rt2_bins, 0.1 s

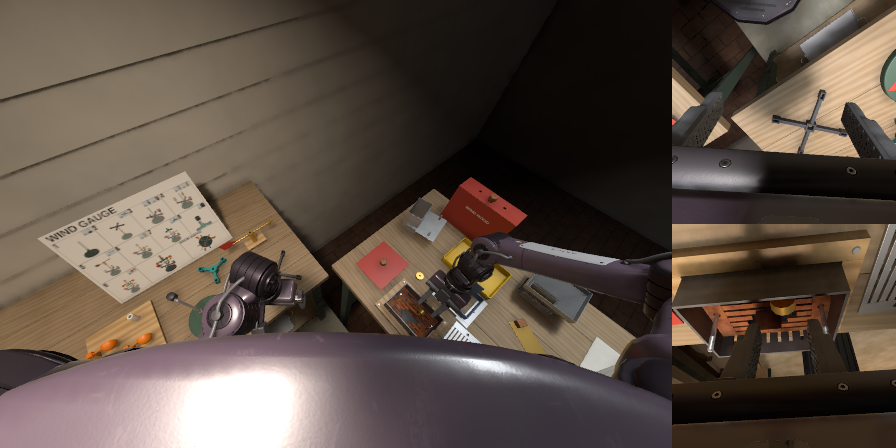R 301 -289 79, -31 37 -88, -77 -64 0, 42. L 269 148 234, 0 0 -100, 0 100 0, 110. Base. Camera 123 -1 843, 54 1 -84, 1 -100 0

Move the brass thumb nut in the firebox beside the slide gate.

0 128 129 121 128 128 128 158 128 128 128 128 128 128 0 128 128 128
